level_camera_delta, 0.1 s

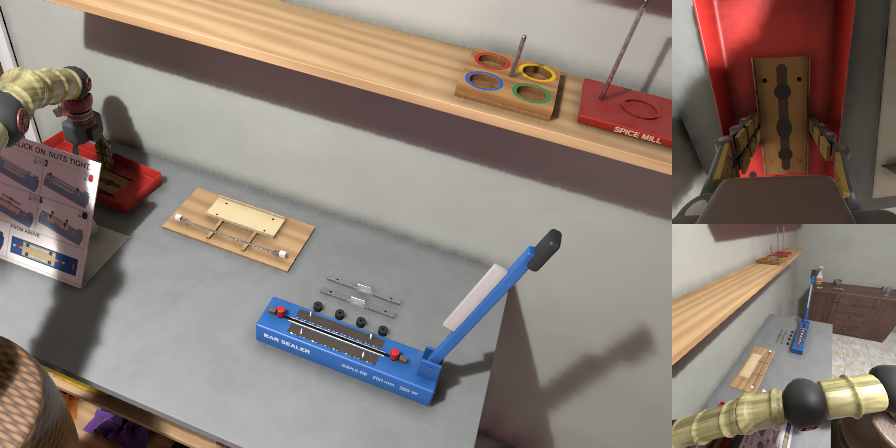R -582 1058 1289, 0 100 -1, -45 -1 -89, 78. Base. Camera 1081, 6 68 73, 100 -9 0

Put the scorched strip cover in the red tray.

R500502498500500500514 B500500500
